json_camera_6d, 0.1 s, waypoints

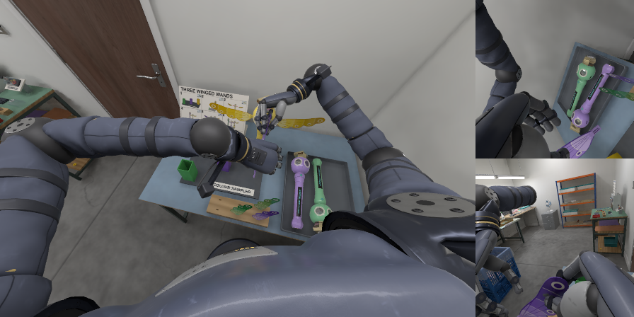R 84 -88 495, -28 95 15, -96 -28 -1, 0, tips 15 39 124, 24 48 125, 6 49 125, -10 43 56, -22 42 51. L 67 11 469, 12 -2 99, -93 -35 11, 33, tips 15 -23 124, 21 -71 125, 4 -70 125, -12 -71 122, -27 -73 109. Base. Head -16 57. Camera 811, 0 -54 -84
{"right": {"position": [0.084, -0.088, 0.495], "rotation": [-0.035, 0.149, -0.988, -0.960, -0.279, -0.008], "gripper": 0.000, "thumb": [0.015, 0.039, 0.124], "index": [0.024, 0.048, 0.125], "middle": [0.006, 0.049, 0.125], "ring": [-0.010, 0.043, 0.056], "little": [-0.022, 0.042, 0.051]}, "left": {"position": [0.067, 0.011, 0.469], "rotation": [-0.350, 0.935, 0.060, -0.929, -0.355, 0.106], "gripper": 0.033, "thumb": [0.015, -0.023, 0.124], "index": [0.021, -0.071, 0.125], "middle": [0.004, -0.070, 0.125], "ring": [-0.012, -0.071, 0.122], "little": [-0.027, -0.073, 0.109]}, "base": [0.000, 0.000, 0.000], "head": [-0.280, 0.995]}

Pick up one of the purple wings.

{"right": {"position": [0.084, -0.088, 0.495], "rotation": [-0.031, 0.149, -0.988, -0.961, -0.277, -0.012], "gripper": 0.001, "thumb": [0.020, 0.074, 0.104], "index": [0.018, 0.030, 0.116], "middle": [0.004, 0.032, 0.114], "ring": [-0.010, 0.043, 0.056], "little": [-0.021, 0.041, 0.052]}, "left": {"position": [0.067, 0.009, 0.469], "rotation": [-0.358, 0.933, 0.046, -0.929, -0.361, 0.082], "gripper": 0.025, "thumb": [0.015, -0.027, 0.124], "index": [0.021, -0.066, 0.125], "middle": [0.004, -0.065, 0.125], "ring": [-0.012, -0.066, 0.122], "little": [-0.027, -0.068, 0.109]}, "base": [0.000, 0.000, -0.001], "head": [-0.276, 0.994]}
